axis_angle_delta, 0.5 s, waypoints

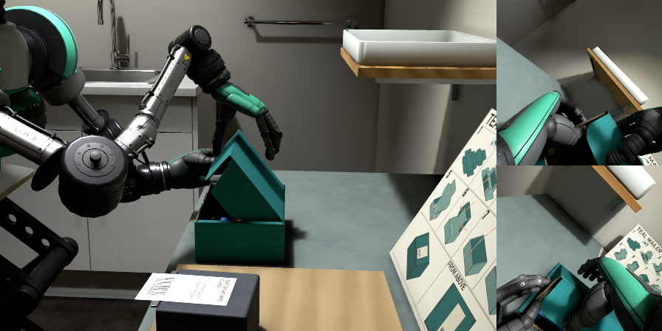R 525 25 959, -2 0 -100, 100 9 -2, 83, tips 14 -7 123, 21 92 125, 4 92 125, -13 93 121, -28 93 108. L 504 80 928, 92 -36 15, -36 -93 -2, 0, tips 15 -39 124, 21 -54 125, 4 -55 125, -12 -54 121, -28 -52 109. Base. Camera 583 -1133 1245, -4 96 -26, 100 5 1

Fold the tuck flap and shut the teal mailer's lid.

right position: 0.6 0.0 -0.8; rotation: -0.09 1.00 0.02 2.7; gripper: 6.5; thumb: 0.1 1.1 0.1; index: 0.0 0.0 0.0; middle: 0.0 0.0 0.0; ring: 0.0 0.0 0.0; little: 0.0 0.1 0.0
left position: 0.0 0.0 0.1; rotation: -0.58 -0.10 -0.81 1.1; gripper: 0.0; thumb: 0.3 -1.5 -0.6; index: 0.0 0.5 -0.2; middle: 0.0 0.5 -0.2; ring: 0.1 0.5 -0.2; little: 0.0 -0.1 0.0
base: 0.0 0.0 0.0
